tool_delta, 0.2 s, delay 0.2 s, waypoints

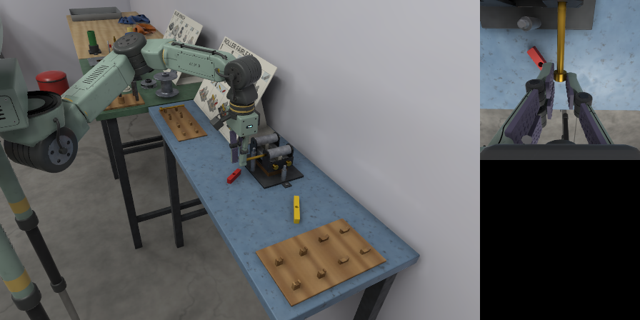R 17 510 760, 1 100 0, 45 0 -89, 14. Base. Camera 603, 2 56 83, 100 -3 0

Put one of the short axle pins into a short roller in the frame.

R547501500501499500492 B501500500
